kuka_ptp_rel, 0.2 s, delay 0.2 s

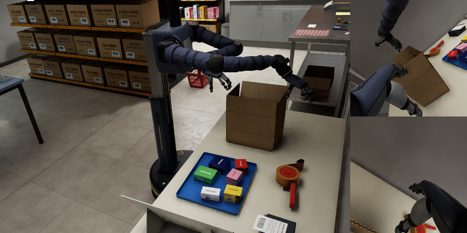R joints 87 24 -93 54 57 -57 54, 776 -216 1070, 8 -2 -100, 97 -22 8, 96, tips 15 -13 123, 21 106 124, 4 106 125, -12 107 122, -28 104 102. L joints 73 -5 -102 124 15 -111 104, 342 -130 1047, 32 -10 -94, -91 26 -33, 96, tips 15 12 123, 21 -104 125, 4 -107 125, -13 -107 122, -28 -104 102. Torso joints 799. Base. Camera 707 -1684 1786, -34 80 -49, 93 35 -9

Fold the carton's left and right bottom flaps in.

R: PTP_REL {A1 -0.88, A2 2.94, A3 -0.73, A4 7.86, A5 -3.00, A6 -1.68, A7 4.75}
L: PTP_REL {A1 -0.50, A2 1.12, A3 4.19, A4 -6.28, A5 4.45, A6 5.62, A7 -4.20}
SET_torso({t1 -1.0})
